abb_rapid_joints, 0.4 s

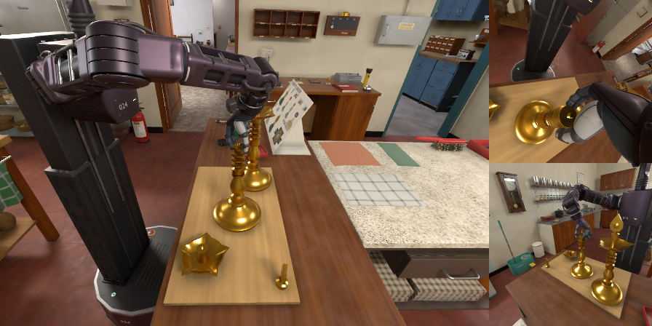R joints 111 29 -119 77 136 -80 -99, 507 -120 1088, 16 -17 -97, -68 69 -24, 41, tips 13 12 105, 20 66 105, 5 67 105, -8 34 55, -18 33 50. Torso joints 735. Base. Camera 591 -657 1395, -10 83 -55, 99 15 3
MoveAbsJ [110.8,29.5,-119.1,76.7,135.9,-80.2,-99.2], vmax, fine, tool0;
g_MoveTo 41.5;
Set_thumb [12.5,12.4,104.6];
Set_index [19.7,66.3,105.2];
Set_middle [5.4,66.6,105.1];
Set_ring [-7.9,34.0,55.2];
Set_little [-17.6,32.6,50.4];
Set_torso [734.6];
Set_base [0.0,0.0,0.0];

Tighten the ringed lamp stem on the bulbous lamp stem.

MoveAbsJ [111.7,27.8,-121.2,75.4,137.3,-81.6,-105.1], vmax, fine, tool0;
g_MoveTo 41.6;
Set_thumb [12.6,12.5,104.6];
Set_index [19.7,66.1,105.2];
Set_middle [5.6,66.8,105.0];
Set_ring [-8.0,34.1,55.2];
Set_little [-17.4,32.6,50.4];
